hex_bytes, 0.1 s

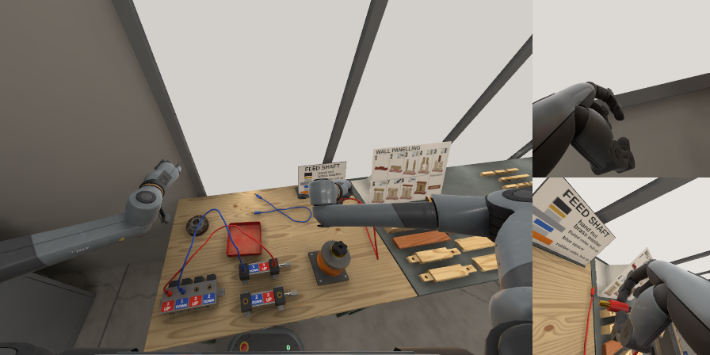R 293 551 413, 49 87 -8, 47 -19 86, 3, tips 17 31 107, 25 56 109, 6 45 63, -14 43 56. L -380 451 466, -69 39 61, -59 19 -78, 14, tips 18 -25 108, 26 -68 109, 6 -44 75, -13 -40 67. Base. Camera 770, 0 71 70, 100 0 0

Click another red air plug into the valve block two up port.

8257BF76E72B7A16F1FE9800800800800800800800800800800800800800800800800800800D9F800800800800800800800800800800800800800800800
